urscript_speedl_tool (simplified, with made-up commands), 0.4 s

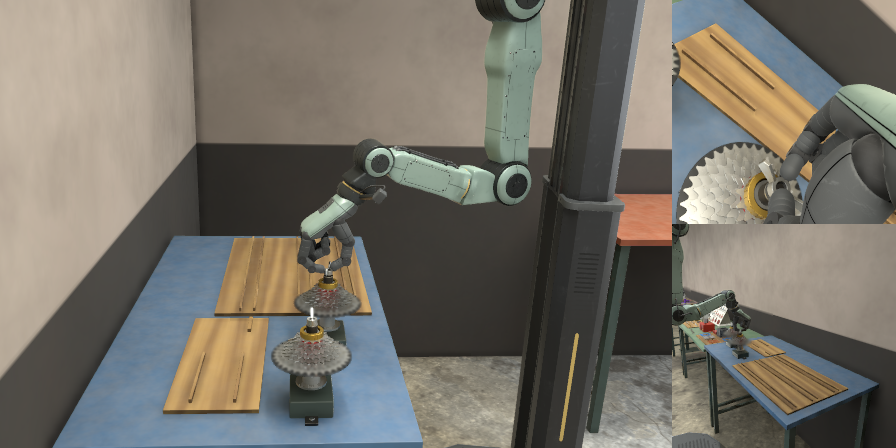R -7 508 1272, 12 99 -1, -98 11 -15, 3, tips 23 39 129, 24 70 131, 8 54 76, -13 52 68. Base. Camera 678, 1 30 95, 100 -2 0

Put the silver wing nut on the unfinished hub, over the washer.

speedl(in_tool([0.000, 0.000, 0.000, 0.00, 0.00, 0.00]), a=5)
rq_move(115)
set_thumb([-0.009, -0.128, 0.057])
set_index([-0.014, 0.140, 0.058])
set_middle([0.000, -0.001, 0.022])
set_ring([0.000, -0.008, 0.020])
set_base([0.000, 0.000, 0.000])
